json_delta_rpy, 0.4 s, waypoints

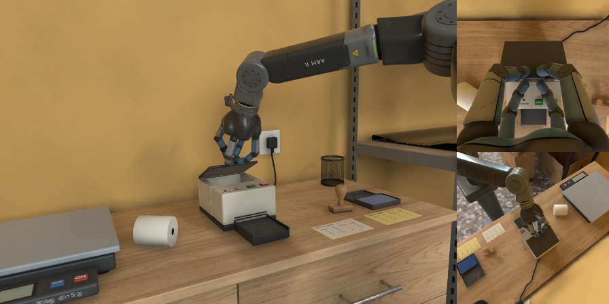R 102 -628 168, 0 -54 -84, -70 60 -38, 23, tips 0 -18 145, 20 0 145, -1 21 145, -21 0 145. Camera 466 174 330, -40 -90 -17, -91 41 -4

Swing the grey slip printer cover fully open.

{"arm": {"position": {"x": -0.2, "y": -36.3, "z": 38.0}, "rotation": {"roll": -3.9, "pitch": 0.2, "yaw": 0.0}, "grip": 0.21, "thumb": {"thumb_x": 0.0, "thumb_y": -5.0, "thumb_z": 1.9}, "index": {"index_x": 2.3, "index_y": -0.1, "index_z": 1.3}, "middle": {"middle_x": 1.0, "middle_y": 2.6, "middle_z": 2.0}, "ring": {"ring_x": -3.2, "ring_y": -0.7, "ring_z": 2.1}}}
